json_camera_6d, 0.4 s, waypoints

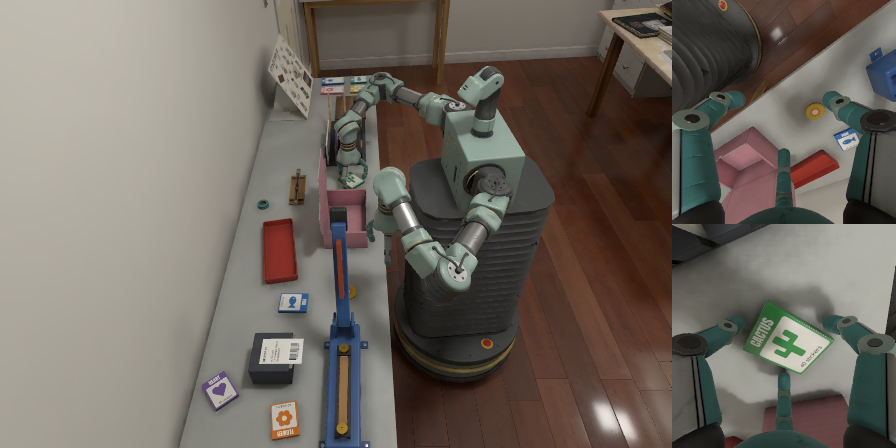R 57 -188 1854, 7 72 69, 64 50 -58, 98, tips 0 -57 147, 49 28 147, -49 28 147. L 154 65 1329, 7 71 70, -13 70 -70, 97, tips 0 57 147, 49 -28 146, -49 -28 147. Base. Camera 1175, -7 -72 -69
{"right": {"position": [0.057, -0.188, 1.854], "rotation": [0.762, -0.488, 0.426, 0.644, 0.499, -0.580], "gripper": 0.098, "thumb": [0.000, -0.057, 0.147], "index": [0.049, 0.028, 0.147], "middle": [-0.049, 0.028, 0.147]}, "left": {"position": [0.154, 0.065, 1.329], "rotation": [0.988, 0.043, -0.145, -0.134, 0.700, -0.702], "gripper": 0.097, "thumb": [0.000, 0.057, 0.147], "index": [0.049, -0.028, 0.146], "middle": [-0.049, -0.028, 0.147]}, "base": [0.000, 0.000, 0.000]}

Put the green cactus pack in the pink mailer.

{"right": {"position": [0.058, -0.184, 1.858], "rotation": [0.762, -0.487, 0.426, 0.644, 0.500, -0.580], "gripper": 0.094, "thumb": [0.000, -0.053, 0.147], "index": [0.046, 0.026, 0.147], "middle": [-0.046, 0.027, 0.147]}, "left": {"position": [0.154, 0.065, 1.329], "rotation": [0.988, 0.043, -0.145, -0.134, 0.700, -0.701], "gripper": 0.098, "thumb": [0.000, 0.057, 0.147], "index": [0.050, -0.028, 0.146], "middle": [-0.049, -0.028, 0.146]}, "base": [0.000, 0.000, 0.000]}
